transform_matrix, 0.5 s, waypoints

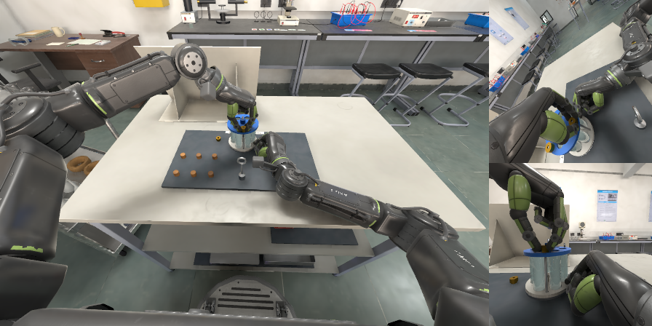R 547 -18 876, 62 54 -57, 78 -32 54, 0, tips 21 44 81, 17 51 125, 6 43 74, -10 41 66, -22 39 60. L 525 24 963, 3 -7 -100, -34 94 -8, 8, tips 15 -32 124, 24 -53 125, 6 -58 125, -10 -43 56, -22 -42 51. Base. Head 2 48. Camera 94 5 1275, 67 3 -74, 4 -100 0
right matrix: -0.113 0.779 0.616 0.547 0.777 -0.317 0.544 -0.018 0.619 0.541 -0.570 0.876; gripper: 0.000; thumb: 0.021 0.044 0.081; index: 0.017 0.051 0.125; middle: 0.006 0.043 0.074; ring: -0.010 0.041 0.066; little: -0.022 0.039 0.060
left matrix: -0.939 -0.343 0.027 0.525 -0.344 0.936 -0.074 0.024 0.000 -0.079 -0.997 0.963; gripper: 0.008; thumb: 0.015 -0.032 0.124; index: 0.024 -0.053 0.125; middle: 0.006 -0.058 0.125; ring: -0.010 -0.043 0.056; little: -0.022 -0.042 0.051
base: 0.000 0.000 0.000
head: 0.041 0.838

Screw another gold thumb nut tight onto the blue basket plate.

right matrix: -0.104 0.786 0.610 0.548 0.778 -0.317 0.542 -0.018 0.619 0.531 -0.578 0.870; thumb: 0.021 0.045 0.080; index: 0.016 0.053 0.125; ring: -0.010 0.040 0.066; little: -0.022 0.039 0.061
left matrix: -0.989 0.144 -0.017 0.528 0.145 0.985 -0.090 0.025 0.004 -0.091 -0.996 0.962; gripper: 0.019; thumb: 0.015 -0.027 0.124; index: 0.024 -0.059 0.125; middle: 0.006 -0.063 0.126; ring: -0.010 -0.042 0.056; little: -0.021 -0.041 0.051
